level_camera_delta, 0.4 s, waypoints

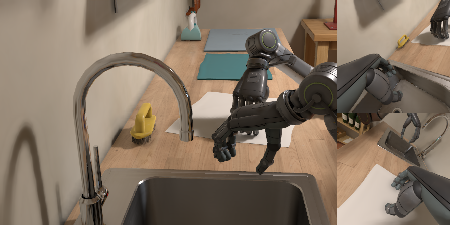R 234 510 1224, 0 100 0, -40 0 -92, 55, tips 18 18 148, 25 91 149, 5 91 149, -15 93 145, -33 95 130. L 142 429 851, -18 97 14, 77 23 -60, 55, tips 18 -19 148, 25 -92 149, 5 -92 149, -15 -93 145, -33 -95 130. Camera 527, -2 35 94, 100 4 0

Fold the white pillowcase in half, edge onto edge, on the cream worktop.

R491502461500507499501t500501500i500502501m500502501r500500500 L500500500500500500501t500500500i500500500m500500500r500500500l500500500
